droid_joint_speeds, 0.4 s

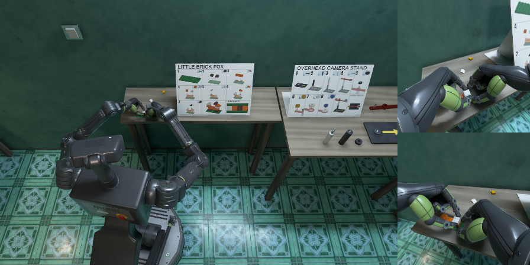R joints 54 18 -46 92 52 -64 55, 556 50 794, -11 64 -76, 98 18 0, 7, tips 17 31 124, 15 64 126, 7 43 72, -10 40 65, -21 39 59. L joints 52 32 -41 107 44 -75 67, 555 72 816, 9 -55 -83, -99 -10 -4, 8, tips 17 -29 124, 16 -60 126, 6 -45 63, -10 -43 56, -22 -42 51. Torso joints 221. Base. Camera -354 -431 2108, 54 10 -84, 19 -98 0

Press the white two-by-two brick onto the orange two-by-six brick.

[0.00, 0.00, 0.00, 0.00, 0.00, 0.00, 0.00, 0.95, 0.000, 0.009, 0.000, 0.002, -0.007, 0.002, 0.000, 0.000, 0.000, 0.000, 0.000, 0.000, 0.000, 0.000, 0.000, 0.30, -0.13, -0.18, -0.07, -0.08, -0.43, -0.04, 0.89, -0.002, -0.007, 0.000, -0.002, -0.007, 0.000, 0.000, 0.003, 0.018, 0.000, 0.003, 0.008, -0.001, 0.003, 0.007, 0.000, 0.000, 0.000, 0.000]
